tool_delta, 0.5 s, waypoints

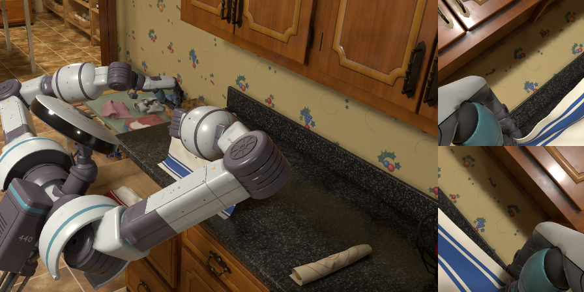R 109 790 1484, 55 82 18, 55 -51 66, 0, tips 20 49 154, 30 63 155, 6 60 154. L -113 798 1782, 43 86 25, -80 50 -34, 0, tips 17 -52 153, 31 -61 154, 5 -62 155. Base. Camera 1957, 3 47 88, 100 -6 0

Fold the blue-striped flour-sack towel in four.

R504522546503502499500t505535484i498475488m501491495 L492478545497498500500t508469486i497522489m502512494 B500500500
